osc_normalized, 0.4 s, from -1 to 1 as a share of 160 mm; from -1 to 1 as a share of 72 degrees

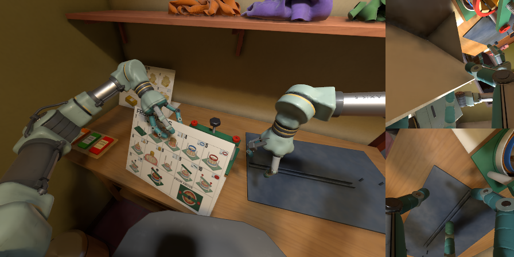R 437 -198 164, 0 1 -100, 100 -6 0, 80, tips 0 -48 147, 42 24 146, -42 24 147. L 468 136 248, -43 -63 -64, 82 -57 0, 60, tips 0 39 147, 32 -19 147, -33 -19 147. Base. Head 8 42. Camera 110 12 591, 73 10 -67, 14 -99 0

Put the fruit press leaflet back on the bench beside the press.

[0.000, 0.000, 0.000, 0.000, 0.000, 0.000, -0.13, 0.000, 0.000, 0.000, 0.000, 0.000, 0.000, 0.000, 0.000, 0.000, -0.025, 0.003, 0.036, 0.000, 0.000, 0.000, 0.15, 0.000, 0.000, 0.000, 0.000, 0.000, 0.000, 0.000, 0.000, 0.000, 0.000, 0.000, 0.000, 0.000, 0.000]
